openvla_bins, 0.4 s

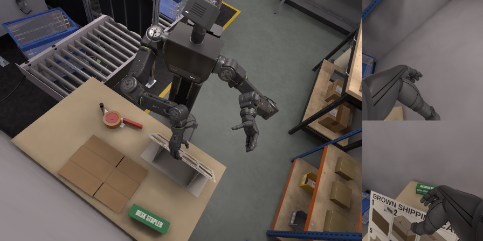R 12 151 943, 38 60 70, -55 76 -35, 49, tips 12 9 104, 18 70 105, 3 70 106, -10 70 102, -23 72 92. L 234 68 758, -71 50 -49, -62 -78 12, 81, tips 13 10 103, 18 -89 104, 3 -89 105, -11 -90 102, -24 -88 86. Base. Camera 1972, 18 -47 -87

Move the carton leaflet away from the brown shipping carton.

124 138 144 128 128 128 153 128 128 128 128 128 128 128 128 128 128 128 128 128 128 128 128 128 128 128 128 128 255 128 128 128 128 128 128 128 128 128 128 128 128 128 128 128 128 128 128
